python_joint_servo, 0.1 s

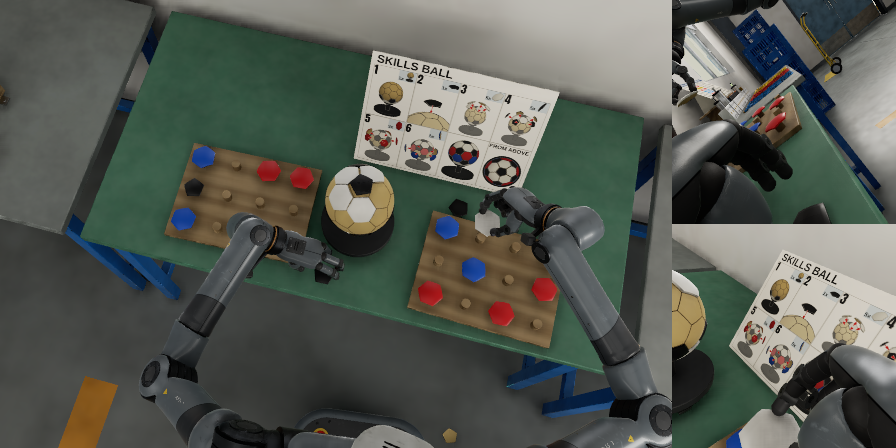R joints 41 67 -32 105 89 -59 23, 615 -200 990, -15 39 -91, 93 37 0, 20, tips 16 22 123, 26 72 125, 6 45 64, -14 43 57. L joints 20 45 -20 96 104 -78 -73, 502 156 818, -2 -36 -93, 8 93 -36, 76, tips 17 7 122, 27 -86 125, 6 -86 125, -13 -40 67. Torso joints 628. Base. Camera 103 66 2334, 32 4 -95, 13 -99 0
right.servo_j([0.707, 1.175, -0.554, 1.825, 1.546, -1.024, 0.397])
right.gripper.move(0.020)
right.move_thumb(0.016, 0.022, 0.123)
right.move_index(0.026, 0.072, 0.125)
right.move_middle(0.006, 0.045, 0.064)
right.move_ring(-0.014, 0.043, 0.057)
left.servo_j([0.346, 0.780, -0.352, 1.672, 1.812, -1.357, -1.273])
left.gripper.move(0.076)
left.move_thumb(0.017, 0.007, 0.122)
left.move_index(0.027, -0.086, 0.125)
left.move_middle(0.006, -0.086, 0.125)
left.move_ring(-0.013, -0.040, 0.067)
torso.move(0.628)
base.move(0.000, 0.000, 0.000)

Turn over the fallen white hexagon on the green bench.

right.servo_j([0.706, 1.176, -0.553, 1.825, 1.547, -1.023, 0.396])
right.gripper.move(0.005)
right.move_thumb(0.018, 0.028, 0.122)
right.move_index(0.026, 0.065, 0.124)
right.move_ring(-0.013, 0.043, 0.056)
left.servo_j([0.355, 0.802, -0.326, 1.716, 1.831, -1.372, -1.225])
left.gripper.move(0.071)
left.move_thumb(0.017, -0.002, 0.124)
left.move_middle(0.006, -0.087, 0.125)
left.move_ring(-0.013, -0.040, 0.066)
